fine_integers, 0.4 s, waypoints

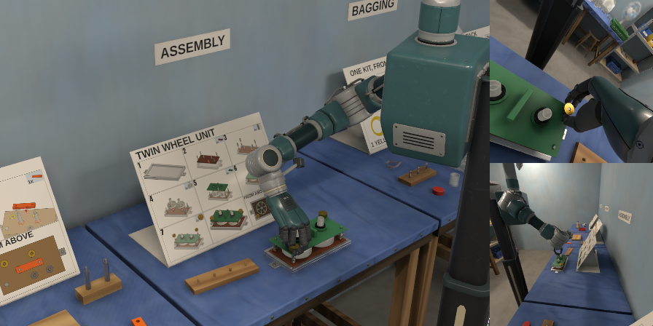R 318 42 65, 0 0 -100, -93 37 0, 20, tips 15 29 125, 24 64 126, 6 64 125, -10 40 66, -21 39 60. Base. Camera -258 1300 980, 44 -78 -45, -87 -50 1
31823,4184,6510,-17578,26035,24,1957,1517,2940,12494,2382,6431,12575,590,6362,12543,-958,3987,6569,-2143,3898,5996,0,0,0

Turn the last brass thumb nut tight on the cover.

31728,4034,6468,-6388,30747,-50,326,1608,3744,12250,2331,6104,12459,591,5906,12419,-957,4015,6188,-2041,3951,5616,-11,6,-3
